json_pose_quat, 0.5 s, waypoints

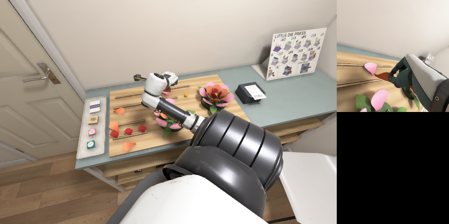R 380 -521 161, 6 -29 -95, 23 -93 30, 0, tips 15 40 124, 17 52 125, 6 45 64, -10 43 56, -22 42 51. Base. Head -53 53. Camera 35 -65 691, 36 -48 -80, -80 -60 0
{"arm": {"position": [0.380, -0.521, 0.161], "rotation": [0.150, 0.981, 0.121, 0.014], "gripper": 0.000, "thumb": [0.015, 0.040, 0.124], "index": [0.017, 0.052, 0.125], "middle": [0.006, 0.045, 0.064], "ring": [-0.010, 0.043, 0.056], "little": [-0.022, 0.042, 0.051]}, "base": [0.000, 0.000, 0.000], "head": [-0.926, 0.919]}

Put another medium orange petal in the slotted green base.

{"arm": {"position": [0.372, -0.486, 0.169], "rotation": [0.161, 0.901, 0.376, -0.144], "thumb": [0.017, 0.047, 0.122], "index": [0.017, 0.047, 0.123], "little": [-0.021, 0.041, 0.052]}}
